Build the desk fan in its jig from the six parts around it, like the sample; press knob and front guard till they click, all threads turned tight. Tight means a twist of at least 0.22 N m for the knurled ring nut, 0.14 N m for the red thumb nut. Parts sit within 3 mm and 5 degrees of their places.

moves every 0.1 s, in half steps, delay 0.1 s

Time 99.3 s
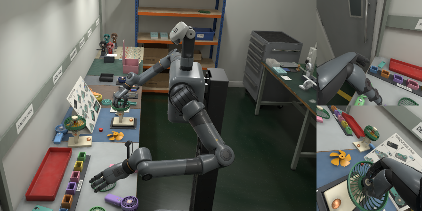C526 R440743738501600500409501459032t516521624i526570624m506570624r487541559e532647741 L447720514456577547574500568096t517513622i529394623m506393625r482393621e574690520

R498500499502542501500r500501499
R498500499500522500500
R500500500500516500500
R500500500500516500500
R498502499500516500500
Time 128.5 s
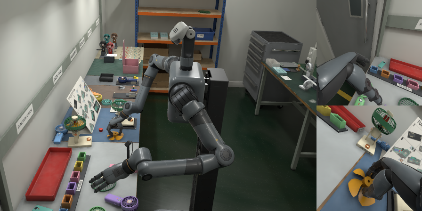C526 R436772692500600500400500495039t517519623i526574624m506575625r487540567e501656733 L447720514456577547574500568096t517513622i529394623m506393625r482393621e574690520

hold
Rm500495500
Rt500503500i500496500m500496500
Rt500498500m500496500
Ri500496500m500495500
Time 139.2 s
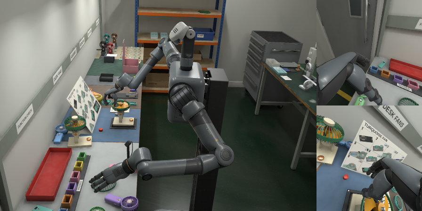C526 R424731720500600501406500535042t517517624i526576625m506576624r487540567e516629738 L447720514456577547574500568096t517513622i529394623m506393625r482393621e574690520

R461544475500538500500
R461548478500538500500
R465556480500536500500
R465560483502536501500
R468564486502536501500e435552460
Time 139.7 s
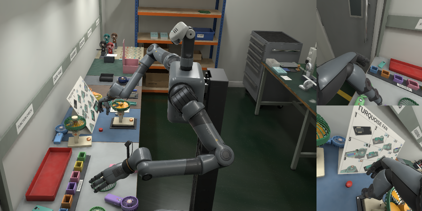C526 R414745714501600500424501565042t517517624i526576625m506576624r487540567e498640733 L447720514456577547573500568096t517513622i529394623m506393625r482393621e574690520

R471562488499532502500
R478552493499524502500
R487540497500518500500
R493520500
hold
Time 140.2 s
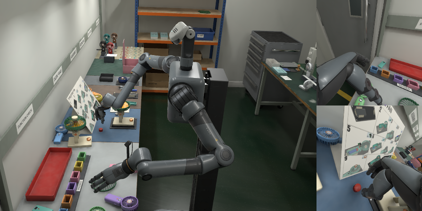C526 R408759712500600500442501581042t517517624i526576625m506576624r487540567e486652724 L447720514456577547573500568096t517513622i529394623m506393625r482393621e574690520

R502498501502500501500
hold
hold
R500516497t500501500i500499500
R499534494t500506500i500497500m500498500r500500499
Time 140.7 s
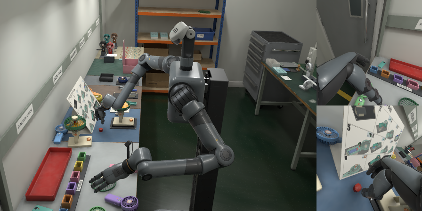C526 R408759712500600500442500581042t517517624i526576625m506576624r487540567e485653723 L447720514456577547574500568096t517513622i529394623m506393625r482393621e574690520

R500548493t500501500i500499500m500500501r500500501
R500552493m500499500r500500501e489532479
R501546496r500500501e486528479
R500536497
R501528498r500500499
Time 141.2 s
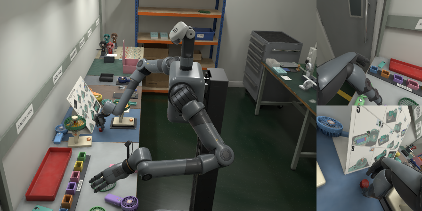C526 R408770710500600500442500581040t517519624i526575625m506575625r487540567e483660719 L447720514456577547574500568096t517513622i529394623m506393625r482393621e574690520

R500520500
R500512500
hold
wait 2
Rt500505500i499495500m500495500
hold
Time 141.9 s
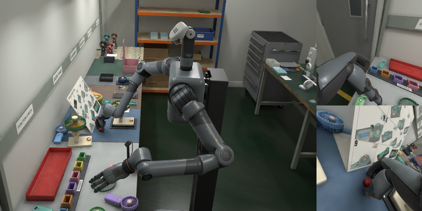C526 R408775710500600500442500581040t517518624i526575625m506575624r487540566e482664717 L447720514456577547574500568096t517513622i529394623m506393625r482393621e574690520

Rt500505500i499495500
Rt500504500i499494500m500495500
Rt500504500i499494500m500495500
Rt500504500i499494500m500495500
Rt500504500i499494500m500495500
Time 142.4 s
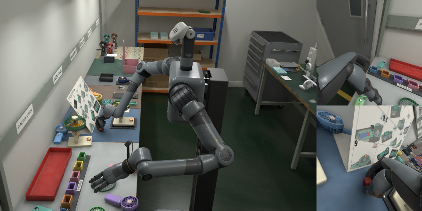C526 R408775710500600500442500581026t517525624i525567625m506567624r487540566e482664717 L447720514456577547574500568096t517513622i529394623m506393625r482393621e574690520

Rt500499500i500499500m500495500
Rt500502500i500498500m500499500
Rt501508498i500496498m500499499r500500499
Rt501514497i499494498m500498498r500500497
Rt501511497
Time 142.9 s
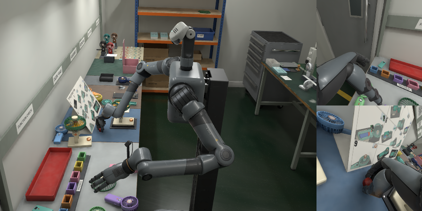C526 R408775710500600500442500581023t516525624i525564625m506564625r487540566e482664717 L447720514456577547574500568096t517513622i529394623m506393625r482393621e574690520

Rt501511498i499493499m500496499r500500497
Rm500495499r500500497
R500496500i499493498
R502480501m500495498r500500497
R503462500t502511497r500500497
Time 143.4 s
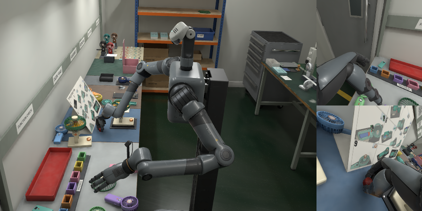C526 R408775710500600500442500581021t516526624i525564625m506564625r487540562e482664717 L447720514456577547574500568096t517513622i529394623m506393625r482393621e574690520

R509438502500490500500t502512497
R516422505500480500500r500501498e531434544
R521410511500472500500t501513497i499493498r500501498e541424549
R524408518498468499500t501514497i499492498m500495498e549424548
R523410525498466499500r500501499e560430546
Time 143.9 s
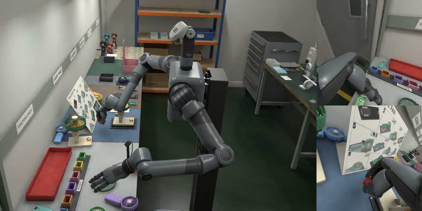C526 R410760711500600500434499575021t517526624i525564625m506564624r487541558e488650726 L447720514456577547574500568096t517513622i529394623m506393625r482393621e574689520

R523412533500466500500e570430541
R528416539500466500500r500501499
R533422543498466499500
R541430544498466499500
R547436547500466500500
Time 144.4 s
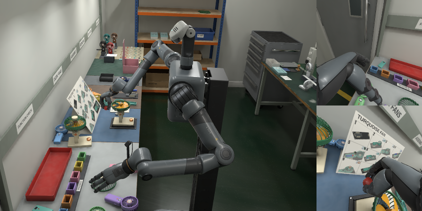C526 R417736719500600500414500551020t517527624i525564625m506564624r487542557e507632736 L447720514456577547574500568096t517513622i529394623m506393625r482393621e574689520

R558444549500468500500
R562452550500468500500
R560462546500472500500
R555474540500476500500e570484494
R542484530498482499500
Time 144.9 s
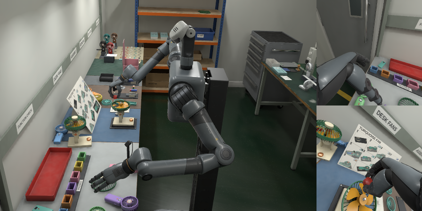C526 R433720733500600500402499520020t517527624i525564625m506564624r486542556e531621738 L447720514456577547574500568096t517513622i529394623m506393625r482393621e574689520

R530488520500488500500
R514494511500494500500
hold
hold
R500502500501500498500
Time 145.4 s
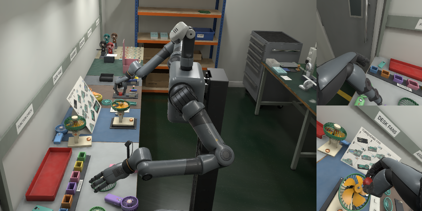C526 R440717738499600500401499510020t517527624i525564625m506564624r486542556e539620737 L447720514456577547574500568096t517513622i529394623m506393625r482393621e574690520

hold
hold
R500518500
R500538503
R500546503
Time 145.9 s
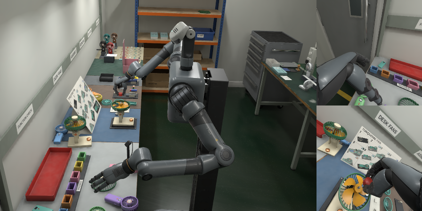C526 R440718738500600500401500510020t517527624i525564625m506564624r486542556e538620737 L447720514456577547574500568096t517513622i529394623m506393625r482393621e574690520

R500542503
R502534501
R503524500
R501514498
hold
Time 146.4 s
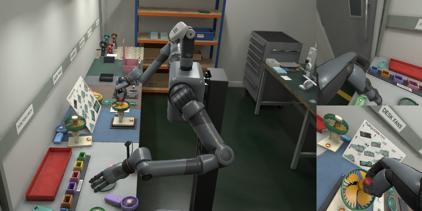C526 R440729739500600500401500510020t517527624i525564625m506564624r486542556e532623738 L447720514456577547574500568096t517513622i529394623m506393625r482393621e574690520

hold
hold
R500500500
R501504498
R501508498
R500510500
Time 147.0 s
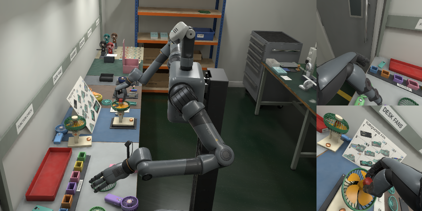C526 R440730738500600500401500510020t517527624i525564625m506564624r486542556e531623738 L447720514456577547574500568096t517513622i529394623m506393625r482393621e574690520

R499508502
R502508501
R502508501
R500508500
R500500500
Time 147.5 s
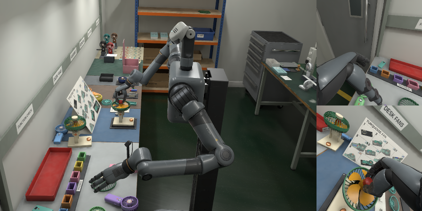C526 R440732738500600500401500510020t517527624i525564625m506564624r486542556e530624739 L447720514456577547574500568096t517513622i529394623m506393625r482393621e574690520

hold
hold
hold
hold
hold
R496500502500544500500
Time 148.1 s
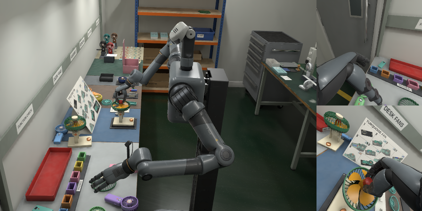C526 R440732738500600500401500510020t517527624i525564625m506564624r486542556e530624739 L447720514456577547574500568096t517513622i529394623m506393625r482393621e574690520

R496500502498588499500t501515496i499491497m500494498
R500502500500606497500t501516495
R500502500501608498500m500493498
R502502501501608498500
R502502501501608498500e423516492
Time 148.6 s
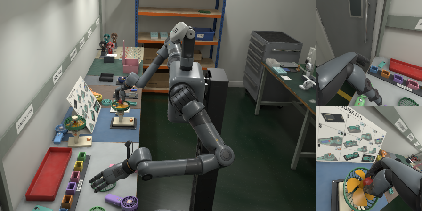C526 R439732739500600500431500573020t515527623i525563625m506564624r486542556e524626739 L447720514456577547573500568096t517513622i529394623m506393625r482393621e574690520

R502502501501608498500
R500500500500608497500
R500502500500608497500
R500502500501602498500t504516496m500493497e433516476
R501500498501564498500
